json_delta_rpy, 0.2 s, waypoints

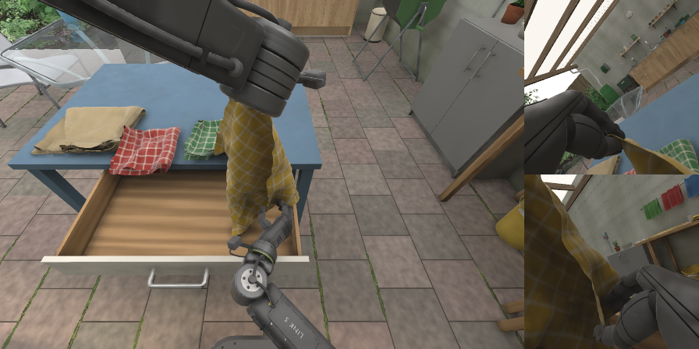R 449 -23 815, 93 20 -31, 28 -92 26, 28, tips 12 19 104, 18 60 105, 3 60 105, -10 60 102, -23 61 92. L 517 42 1122, 50 17 -85, -80 -26 -53, 0, tips 12 -34 105, 19 -41 105, 2 -39 106, -11 -38 102, -23 -40 91. Base. Head 0 50. Camera 129 0 1325, 64 0 -77, 0 -100 0

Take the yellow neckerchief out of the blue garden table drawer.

{"right": {"position": {"x": 0.4, "y": 3.0, "z": -0.6}, "grip": 0.34, "thumb": {"thumb_x": -0.2, "thumb_y": -0.2, "thumb_z": 0.0}, "index": {"index_x": 0.0, "index_y": -1.3, "index_z": 0.0}, "middle": {"middle_x": -0.1, "middle_y": 0.7, "middle_z": 0.0}, "little": {"little_x": 0.1, "little_y": -0.1, "little_z": 0.0}}, "left": {"position": {"x": -0.1, "y": -0.6, "z": 0.1}, "rotation": {"roll": 0.0, "pitch": 0.0, "yaw": -0.8}, "thumb": {"thumb_x": 2.3, "thumb_y": -15.4, "thumb_z": -6.2}, "index": {"index_x": -1.9, "index_y": 8.0, "index_z": -3.7}, "middle": {"middle_x": 1.2, "middle_y": 3.9, "middle_z": -3.0}, "ring": {"ring_x": 0.0, "ring_y": -0.7, "ring_z": 0.0}, "little": {"little_x": 0.1, "little_y": -0.4, "little_z": 0.0}}, "base": {"forward": -0.6, "left": 0.0, "turn_left": 0.0}, "head": {"pan": -0.2, "tilt": 0.0}}
